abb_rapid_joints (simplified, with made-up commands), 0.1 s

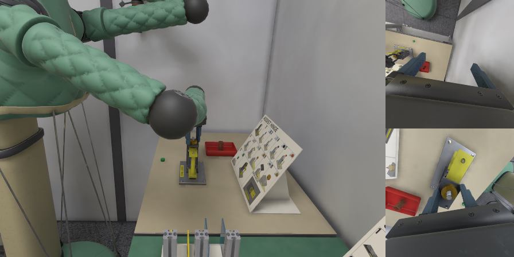R joints 68 22 -93 107 -114 85 137, 623 80 167, 0 0 -100, -78 -63 0, 48. L joints 99 -7 63 137 64 102 46, 301 578 641, 0 0 -100, 0 100 0, 110. Torso joints 864. Base. Camera 587 -991 602, 3 94 -33, 100 -2 3
T_ROB_R: MoveAbsJ [67.6,22.4,-93.1,107.0,-114.0,85.2,137.3], v10, fine, tool0;
T_ROB_R: g_MoveTo 48.4;
T_ROB_L: MoveAbsJ [98.6,-7.3,63.3,136.9,63.7,102.3,45.6], v10, fine, tool0;
T_ROB_L: g_MoveTo 110.0;
Set_torso [863.7];
Set_base [0.0,0.0,0.0];

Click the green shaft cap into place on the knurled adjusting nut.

T_ROB_R: MoveAbsJ [67.5,22.3,-93.0,107.0,-114.0,85.3,137.7], v10, fine, tool0;
